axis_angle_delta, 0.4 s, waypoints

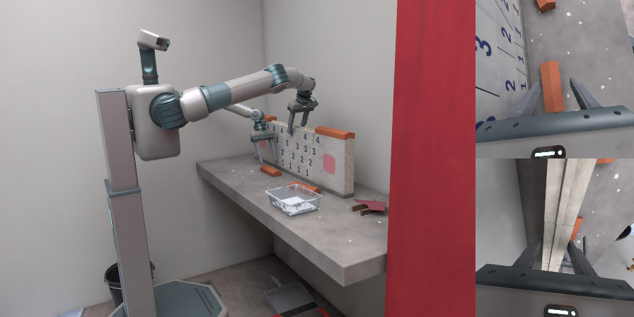R 774 36 243, 0 41 -91, -100 1 0, 64. L 665 149 75, -1 -41 -91, -100 2 0, 74. Base. Camera -245 -1559 592, 38 89 -25, 91 -41 -6

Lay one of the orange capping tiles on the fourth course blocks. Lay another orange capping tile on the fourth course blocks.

right position: -1.6 0.0 6.6; rotation: 0.04 -0.25 -0.97 0.2; gripper: 7.4
left position: 0.0 0.0 0.0; rotation: -0.81 0.07 0.58 0.5
base: 0.0 0.0 0.0
